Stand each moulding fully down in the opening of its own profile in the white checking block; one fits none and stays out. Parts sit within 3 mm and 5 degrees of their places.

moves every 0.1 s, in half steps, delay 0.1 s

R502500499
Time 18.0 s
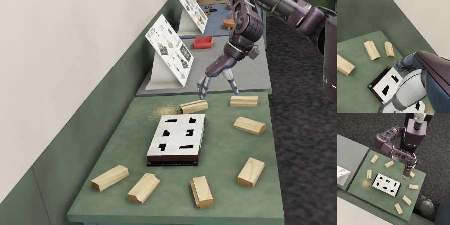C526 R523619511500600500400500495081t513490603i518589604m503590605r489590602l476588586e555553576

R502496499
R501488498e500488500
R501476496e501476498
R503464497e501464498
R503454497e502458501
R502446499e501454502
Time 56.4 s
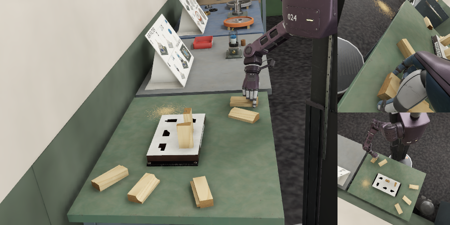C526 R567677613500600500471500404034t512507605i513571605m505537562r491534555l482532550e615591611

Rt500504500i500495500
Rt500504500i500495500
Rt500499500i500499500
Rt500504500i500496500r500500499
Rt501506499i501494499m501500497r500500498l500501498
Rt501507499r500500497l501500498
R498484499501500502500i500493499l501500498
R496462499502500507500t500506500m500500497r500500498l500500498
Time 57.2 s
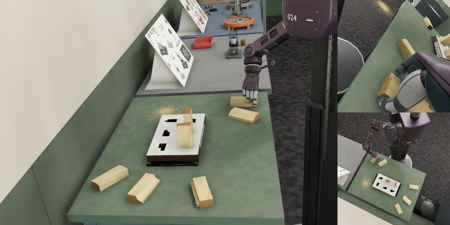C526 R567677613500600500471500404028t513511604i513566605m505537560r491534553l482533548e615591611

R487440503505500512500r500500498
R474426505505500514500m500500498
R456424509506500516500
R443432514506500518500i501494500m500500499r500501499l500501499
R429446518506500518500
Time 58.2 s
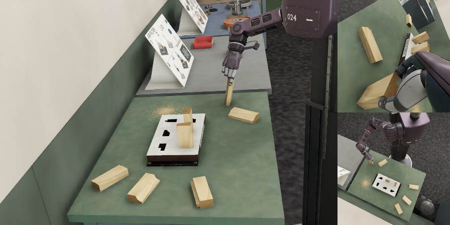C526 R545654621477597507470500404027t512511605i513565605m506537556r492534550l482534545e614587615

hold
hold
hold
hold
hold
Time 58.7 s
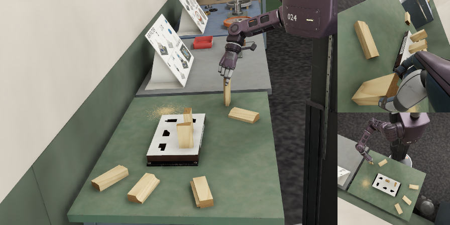C526 R542654621475597507470500404027t512511605i513565605m506537556r492534550l482534545e613588615

R499500498
hold
hold
R487482480t500508499i501493499
R471462461499498502500t500514498i501487498r500501499
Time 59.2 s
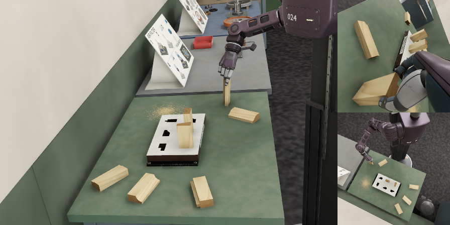C526 R542654621475597507470500405026t512512605i513564605m506537556r492534550l482534545e613588615

R450444431499496502500t501518496i502483496m500501498r500501498l500501499e492510498
R435436410499496504500t501518497l500501498e480522499
R426430398499496504500t501520496i502481495r500501498e465522507
R424430397497494503500m500500498e449516520
R424432397497494503500i502481496
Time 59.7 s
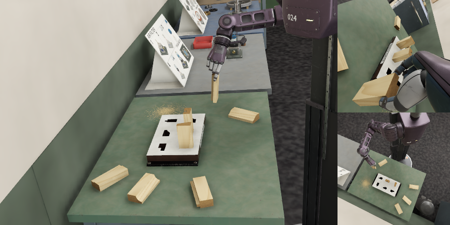C526 R528639602473596506473499404026t512512604i513564605m506538554r492536548l481535544e610590616

R424434397497496503500
R425434393497496503500e401510532
R423438393497494505500e385508528
R421448390497494505500e372512516
R419462390497496505500e362516499
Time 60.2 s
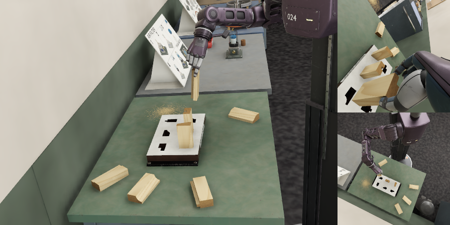C526 R509623577470595503478496403026t512512604i513565605m506537553r492536547l481535543e587593623

R418488389497496503500e366520483
R419518390495494503500e379524466
R426554398497494503500e406534448
R433578408497496505500t503520496r500500499l500500499e432546435
R445582419e454548432
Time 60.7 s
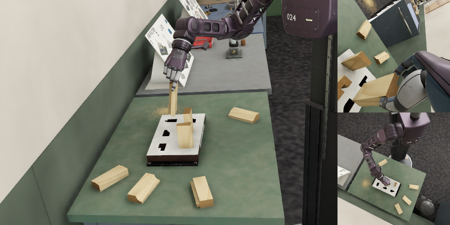C526 R489627551467595500482494402026t512512604i513565605m506537553r492536547l481535543e556599617

R454574432497496503500e465544435
R465560445
R472550457
R484534473498498501500
R493522486
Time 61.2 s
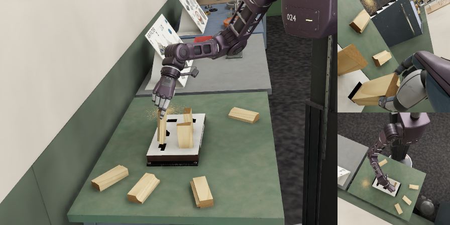C526 R479642537466594498484493402026t513512604i513565605m506537553r492536547l481535542e547608603

R500512494
hold
hold
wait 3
R504498501
hold
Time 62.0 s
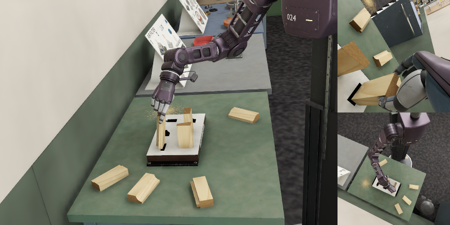C526 R478644536465594497485492402026t513512604i513565605m506537553r492536547l481535542e546609601

hold
hold
hold
R502504499
R504508499
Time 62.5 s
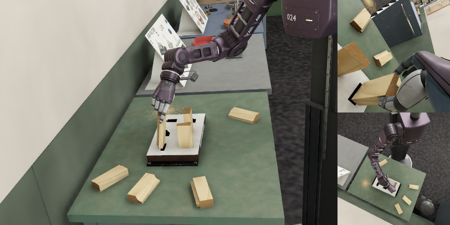C526 R478644536465594497485492402026t513512604i513565605m506537553r492536547l481535542e547609601

R506510500498500501500
R508506500
R510502503
R508500502502500499500t501520496
R501502498504500493500
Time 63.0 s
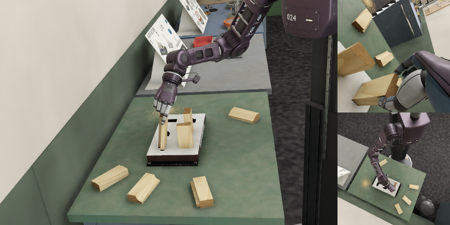C526 R480646537465594496485490402026t513512604i513565605m506537553r492536547l481535542e549609602

R493502496506500487500
R487502494506500485500
R487502494506500487500
R489504493505500489500
R491504496505500489500
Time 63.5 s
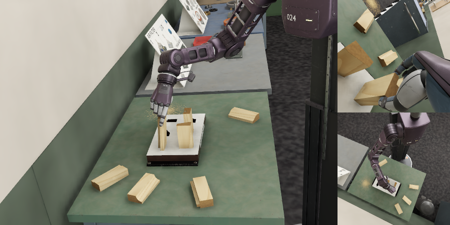C526 R478647536475597500484496401026t513512604i513565605m506537553r492536547l481535542e543608599

R491504496504500491500
R491506496502500492500
R493508494
R495508495
R497510497502500499500
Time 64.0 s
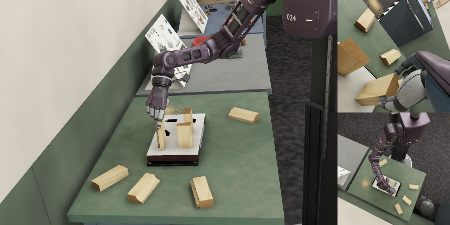C526 R476649535481598502484499401026t513512604i513565605m506537553r492536547l481535542e539608596

R499510498
R501510498
R501510498
R502512499
hold
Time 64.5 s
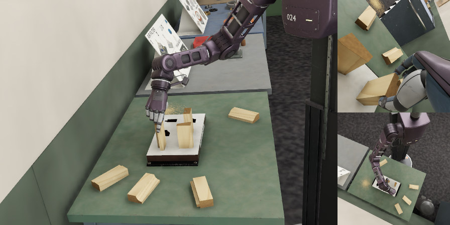C526 R475652535482598503484500401026t513512604i513565605m506537553r492536547l481535542e538608595

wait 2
R501502498
hold
Rt500510499i501489499
R501500498t501500500i500499500
R501498498t500498500i500502500
Rt500496500i500504500
R501492498t500492500i500509500m500499502r500500501l500500501
R502480499m500500505r500498505l501498504
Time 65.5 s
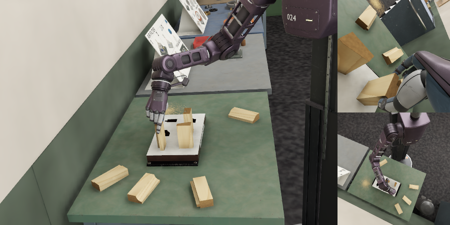C526 R475652535482598503484500401031t513509604i513568606m506537553r492536547l481535542e538609595

R495468497500504500500t500496500m500500505r500499504l501499503
R483462493501514498500m500500505r500498504l501499505
R455470484503536497500m500500505r500499504
R423486471506566491500r500500504l500499503
R407506459507588487500t500505500i500496500m500500503r500500503l500500502
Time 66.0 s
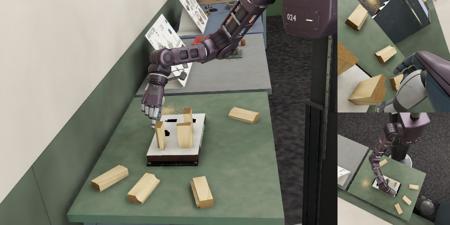C526 R471645534483598505473501404041t513503605i513575606m506537560r492533553l482533548e535608593

R412522448506598485500t500504500
R434532443504600485500t500504500i500496500
R459538437502600486500t500503500i500496500
R481542433499598487500t500503500
R502548428495598486500t500501500e495486385
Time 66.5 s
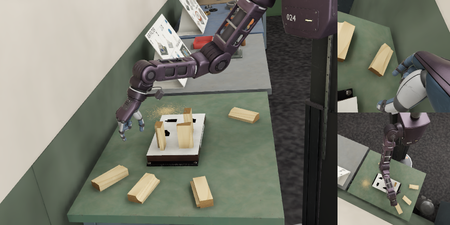C526 R453651522507599514413513452033t513508605i513570606m506537563r492533555l482533550e526610564

R523550421493598488500t500508499i500492499m500500498r500500499l500500499e501482395
R545554417492600490500t500503500i500497500m500500499r500501500l500499500
R553548423492586492500t500499500i500502500
R551538439493564496500t500497500m500500501r500500501l500500501
R537524462496538499500
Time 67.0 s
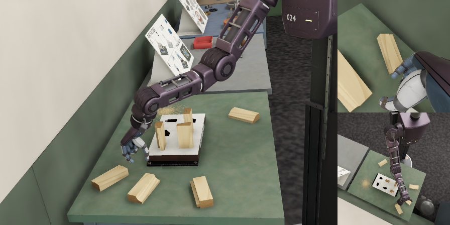C526 R459663503522597495407523529026t513512604i513566605m506537562r492534555l482532550e527606538

R519512484498518499500
hold
hold
hold
R502508499t500501500i500499500
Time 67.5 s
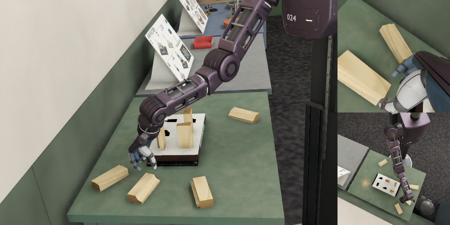C526 R463667498522597489414525545030t512510604i513568605m506537562r492534556l482533551e529605533

R504520499
R502532499
R502536499t500504500i500496500
R501532498t500505500i500495500m500500499r500500499l500500499
R502524499m499500500
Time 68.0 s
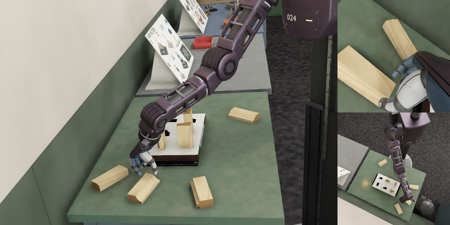C526 R463672498522597489414525544027t513512604i513567605m506537562r492534556l482533551e527602531

Rt500504500i500495500
Rt500504500i500495500
Ri500495500
R502500499t500504500i500495500
Rt500502500i500496499
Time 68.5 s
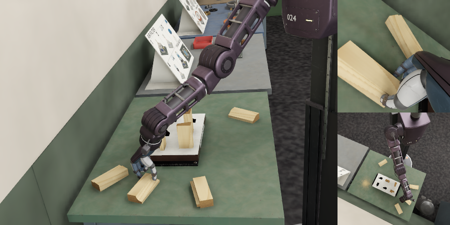C526 R463676498522597489414525544018t513517604i513560606m505537562r492534555l482533550e525600529

R502498499t500505499i500494498m501500498r500500498l501500498
R498486499m501500497
R492470500497498503500t501507499i501494499r500500497l501500498
R481452495495492505500m500500497l500500498
R472444490494484507500r500500498
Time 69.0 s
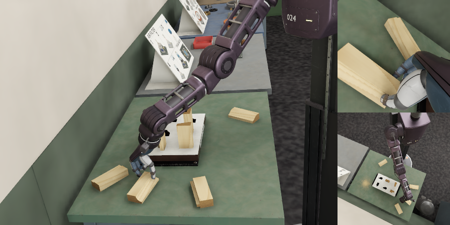C526 R462673498521597488414524544017t512518604i513558605m506537560r492534553l482533548e526601530

R462442478494472509500t500506499m500500497r500501498
R459444468495464511500
R460450456494456513500l500501499
R466456448492448514500t500505499
R479464439496440515500t500504499i500495499
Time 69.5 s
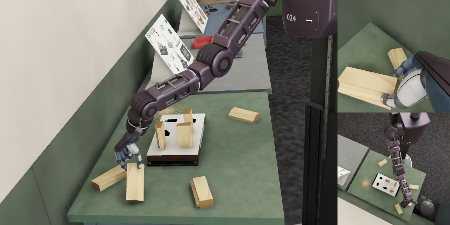C526 R453660492517598488404519520016t513519604i513558605m506537556r492535550l482533546e523599532

R492468430506432516500m500500501
R512478423529422524500
R530486425547418533500t501505499
R541496440548424538500t501506499i501494499e521510483
R542500459537440533500t500505499i501495499
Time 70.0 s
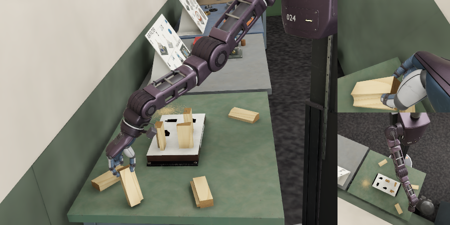C526 R452654476501599510408505462016t513518604i513558605m506537557r492535550l482534545e521592525

R529504483520464520500
Ri500496499
R502500501
R501500498500500500500l500500501
R502498499
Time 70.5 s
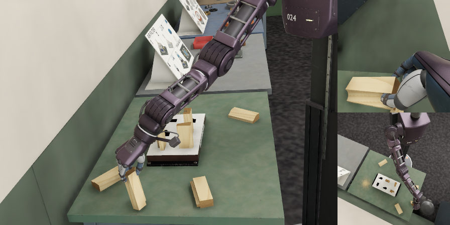C526 R456654471481595524422500438016t513519604i513558605m506537557r492535550l482534545e525596525

R508488510500498500500i501494499
R515470529500496500500t500506499i501493499l500500499
R523448556500492500500m500500499
R534430581502490499500t500508499i501492499r499501499e502552608
R542420598502486499500t501510499i502490498m500500498r499501498l500501499e497540621
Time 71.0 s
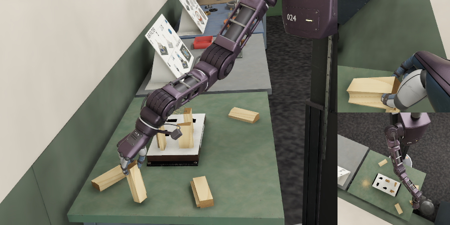C526 R458649476480595524424500435016t512519604i513558605m506537557r492535550l482534545e526603534

R549418606504484499500t501511498i502489497m500500498l500501498e494524623
R546416601504484499500t501513497i501487496r500501498e461482641
R542424592504486499500t501514496i501486496m500501498e429432653
R538436584503488497500e425404644
R539442589503490495500e449402631
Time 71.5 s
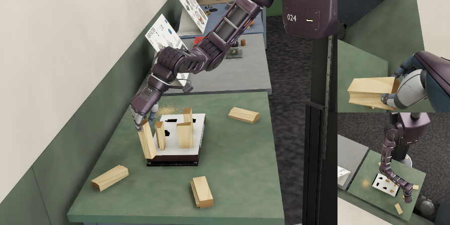C526 R468629500476594523433501426015t512519604i513557605m506537554r491536548l481535543e519603567

R544438601503488495500e472396631
R552444615505484497500e491378644
R557470629505482497500e520374650
R559492636505482497500e552386646
R561502638505482497500
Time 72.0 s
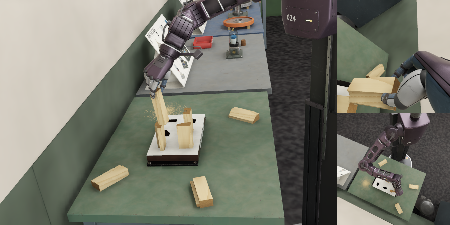C526 R479617526474594523443504418015t512519604i513557605m506538553r491536547l481535543e514576602

R559504636505480497500
R557506635504480499500
R554520626504482499500
R548548608504486499500
R538574582503488497500t501512497i502489497
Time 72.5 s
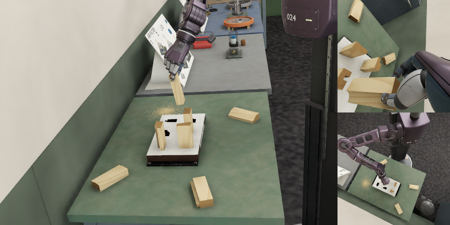C526 R493619560470593522457508410015t512519604i513557605m506538553r491536547l481535543e532543627

R526592559503490497500t501510498i502490498
R516592540t501509498i501492498r500500499
R510576523502496501500t501510498i501490498
R507554512t501512498i501488497
R505536503t501513497i502487496
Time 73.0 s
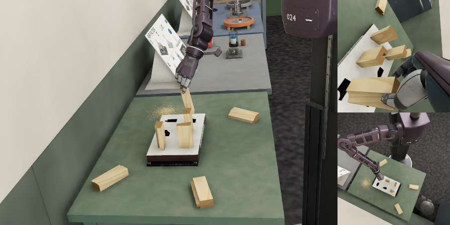C526 R500639575470593521464510407016t513519604i513558605m506538553r491536547l481535543e534545628

R502520499t501509499i501491498
Rt500506499i500494499
Ri500495499m500500501r500500501
Rl501500501
Rm500500502r500499502
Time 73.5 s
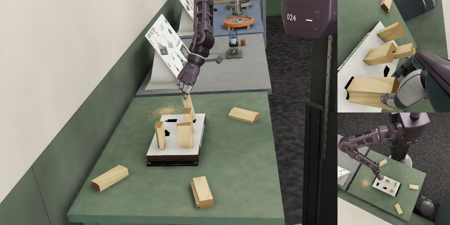C526 R500644575470593522464510407016t513519604i513558606m506538553r492536547l481535543e533548627

hold
R501502498499500496500
R501504496500500494500
R501508496500500494500
R499508496
R495506495
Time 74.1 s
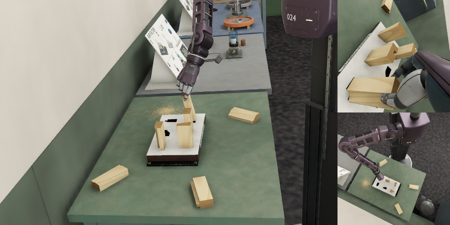C526 R500645575473594521464511407016t513519604i513558606m506538555r492535549l482535544e532549627

R491502494
R493502494499500502500
R501502498498500506500
R508502500497500512500
R514502502496500515500
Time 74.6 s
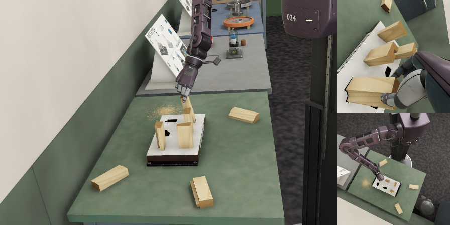C526 R499647575472594521464510407016t512519604i513558606m506538555r492535549l482535544e532550627

R514504502494498515500
R514506502495498511500
R512506503497500510500
R512506501497500510500
R512506501496500509500
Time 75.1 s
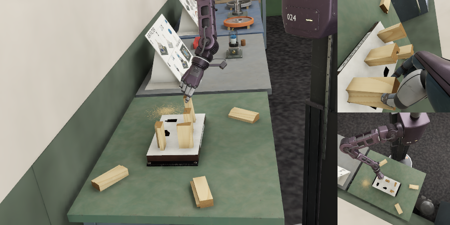C526 R502648576461591517464502407016t512519604i513558606m506538555r492535549l482535544e532551627

R510506501
R508508500
R504510499499500502500
R502512499
R502512499
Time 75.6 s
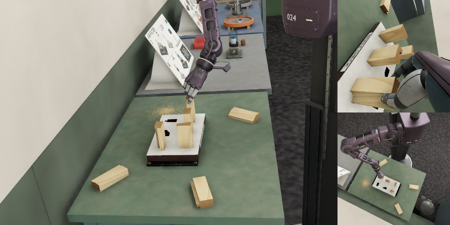C526 R504650576457589515464498407016t512519604i513558606m506538555r492535549l482535544e532553627

R501512498
R501512498
hold
hold
Ri501493499
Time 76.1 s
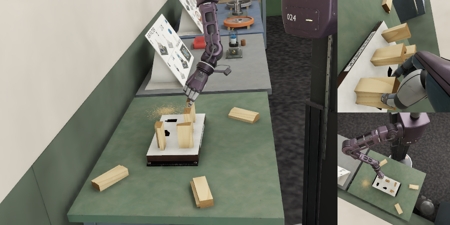C526 R504652576457589515464498407016t512519604i513558605m506538555r492535549l482535544e531556626

Ri501494499
hold
Rt500504499i500496499
Rt500501500i500499500
R501498498t500498500i500502500
Rt500496500i500504500
R501492498t500492500i500509500m500500501r500500501l500500501
R501482496m500499504r500498502l500500502
R498472491t500494500i500507500m500499505r500498503l500500503
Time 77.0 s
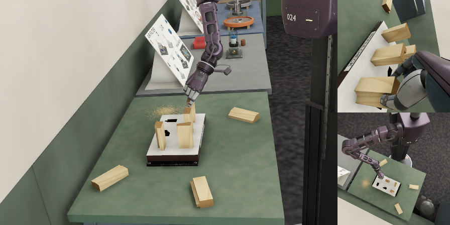C526 R504652576457589515464498407023t512515604i513563606m506538555r492535549l482535544e532555626

R492464483501504498500t501491500i500509500m500500504r500498503l500499504
R477464461499510496500m500500503r500500502l500498503
R457472420496522491500r500500502l500499502
R441482385493532488500t500498500m500500502
R440488366493536486500l501500501
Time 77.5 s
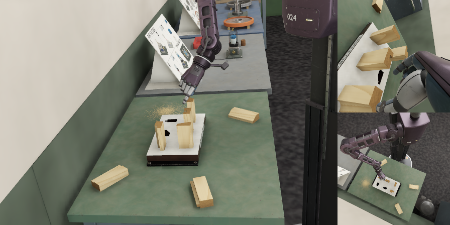C526 R500645569461590517457498410040t513504605i513575606m506537561r492533553l482533549e531554626

R448490362491538485500r500501501e437584425
R458492361491538485500
R469492359489538487500r500501501
R480498358489540489500
R490506359489540489500
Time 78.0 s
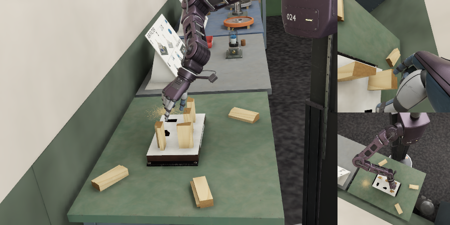C526 R488643535479596520431499428041t513503605i513576606m506537562r492534555l482533550e516574606

R502526360488538491500
R511542364486538492500e492572366
R524554370485538494500e508568368
R532554372485536494500e525562368
R541556376487534494500e538556371
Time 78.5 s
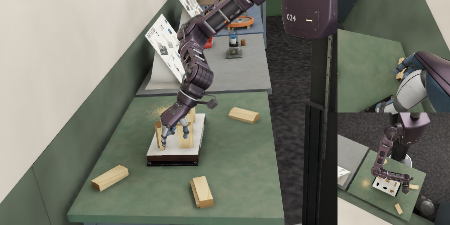C526 R488650501493599514411500455041t513503605i513576606m506537562r492534555l482533550e511593573

R548556380485534496500e542540371
R556556382486534498500e550530373
R555550394486530498500e558524383
R545544423490522499500e554518415
R531532454494514500500
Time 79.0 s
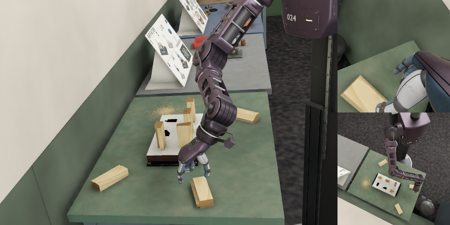C526 R500663471500600503402501483041t513503605i513576606m506537562r492534555l482533550e523603541

R515518483
R505506495498502501500
hold
hold
R502508501t500501500
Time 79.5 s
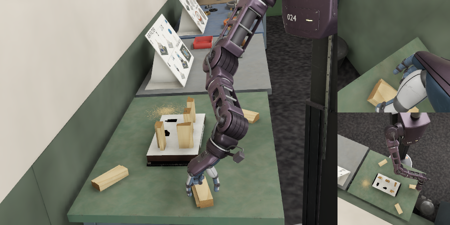C526 R504668465501600500401501489041t513503605i513576606m506537562r492534555l482533550e528604534

R502520501t500506500i500496500m500500498r500500499l500500499
R502532501t500502500i500499500m499500500r500500501l500499500
R502538501t500505500i500496500m500500498r500500499l500500499
R502536501t500501500i500500499m500500501r500500501l500500501
R502524499t500504500i500496500m500500499r500500499l500500499
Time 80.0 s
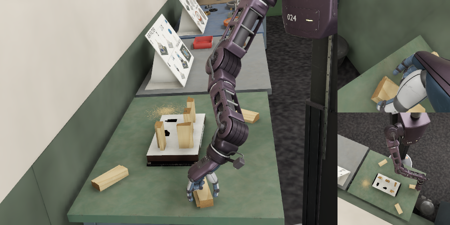C526 R504673465500600500401501489036t513506605i513573606m505537561r492534555l482533550e530606532

R500512500t500503500i500496500m500500501r500500501l500500501
Rt500503500i500495500
R502500501t500504500i500496500
Rt500504500i500495500
Rt500501500i500499500
Rt500504499i500494499m500500499r500500498l500500499
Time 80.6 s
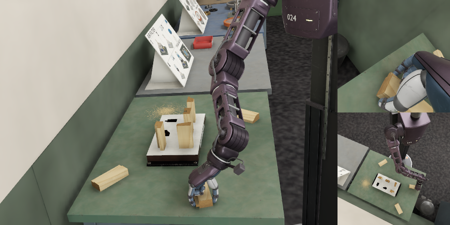C526 R504677465500600500401500489029t513511605i512567605m505537562r492534556l482533550e532606531

Rt500505499m500500497l500500498
R502496499500498500500t500507499i500493499r500500497l501500498
R504478501500496500500i501494500m500500497l501500498
R508456508500490500500m500500497r500500498l501500498
R512434524500480500500r500500498l500500498e453490560
R515424539500468500500m500500498r500500498e442484580
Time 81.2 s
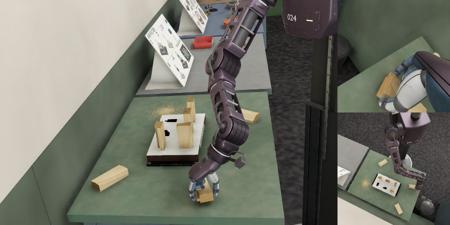C526 R505671466500600500401500484028t512511604i513566605m505537557r492534552l483533547e530606534

R511424559500458500500e437476597
R504434571500452500500e440468610
R489450580500446500500r500501499l500501499e445456616
R477466581502442499500e451446615
R468480568502446499500e462444597
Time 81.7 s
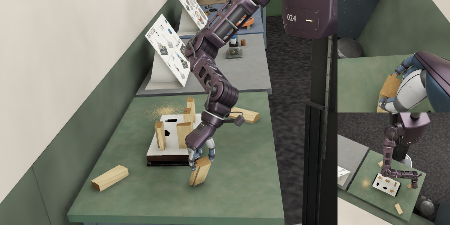C526 R505655482500600500415499448027t512511604i513566606m505537556r492534550l482533546e516600558

R468492551500454500500e473452571
R478498527500472500500e485472540
hold
hold
hold
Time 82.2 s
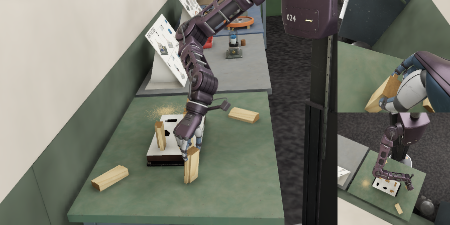C526 R499654491500600500431500427027t512512604i513566606m505537556r492535550l482534545e510591573

R498476516498506499500t502511499i501489498
R495450536498512499500t502517498i501483497m500500499r499501499l500501499
R490416561498520499500t502519497i502482496m500500498r499501498
R488396577498524501500t501520497i502481496l500501498
R485384587498528501500m500501498r500501498e496432584
